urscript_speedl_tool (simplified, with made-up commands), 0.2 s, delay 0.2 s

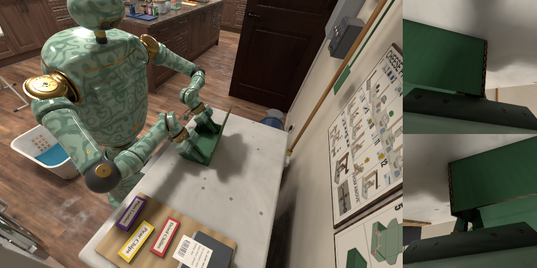R 44 615 487, 67 71 -23, 36 -3 93, 10. L 111 628 686, 65 72 -25, 35 0 94, 9. Base. Camera 656, 5 70 72, 100 -7 0

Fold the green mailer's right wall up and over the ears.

right: speedl(in_tool([0.026, -0.002, 0.025, 0.00, 0.00, 0.00]), a=5)
right: rq_move(235)
left: speedl(in_tool([0.005, 0.002, 0.003, -0.01, 0.01, 0.00]), a=5)
left: rq_move(200)
set_base([0.000, 0.000, 0.00])
